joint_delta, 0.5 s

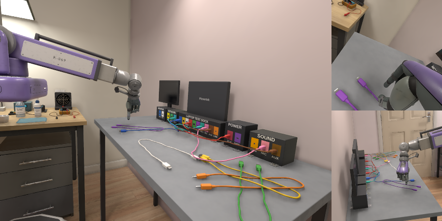R joints -1 76 52 37 -76 -83, 558 117 57, -10 0 -99, 23 97 -3, 5, tips 15 30 122, 15 65 123, 6 36 87, -9 31 78, -18 33 70. Torso joints 682. Base. Camera 405 -894 248, 35 93 -14, 94 -34 5

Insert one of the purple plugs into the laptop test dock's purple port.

R481496504500476463500t500500501i500500500m500500500r500499500l500500501 B500500500
